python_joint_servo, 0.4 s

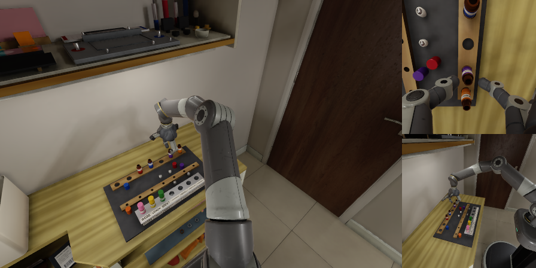R joints 34 60 37 68 -55 70 -18, 748 -162 89, 7 0 -100, 100 7 7, 34, tips 0 -30 176, 30 125 157, 0 27 178, -30 123 159. Torso joints 762. Base. Camera 11 109 841, 64 -42 -65, -56 -83 0
arm.servo_j([0.590, 1.044, 0.652, 1.193, -0.966, 1.215, -0.312])
arm.gripper.move(0.034)
arm.move_thumb(0.000, -0.030, 0.176)
arm.move_index(0.030, 0.125, 0.157)
arm.move_middle(0.000, 0.027, 0.178)
arm.move_ring(-0.030, 0.123, 0.159)
torso.move(0.762)
base.move(0.000, 0.000, 0.000)

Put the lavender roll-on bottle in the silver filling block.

arm.servo_j([0.583, 1.079, 0.636, 1.195, -0.965, 1.168, -0.288])
arm.move_ring(-0.030, 0.126, 0.156)
